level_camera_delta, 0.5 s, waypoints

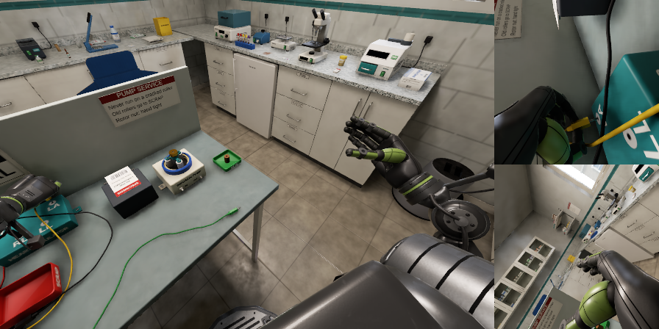R 232 248 333, -91 -17 38, 39 -3 92, 96, tips 15 -12 123, 21 106 124, 4 106 125, -13 107 122, -28 104 102. L -642 485 348, -71 58 40, -45 6 -89, 2, tips 17 -34 107, 18 -57 108, 7 -44 65, -10 -43 57, -22 -42 53. Base. Camera 555, 0 71 70, 100 0 0

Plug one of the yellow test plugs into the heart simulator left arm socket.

R500500500 L510504494500500500498t501492497i501509496m500499498r501500499l500500499 B500500500
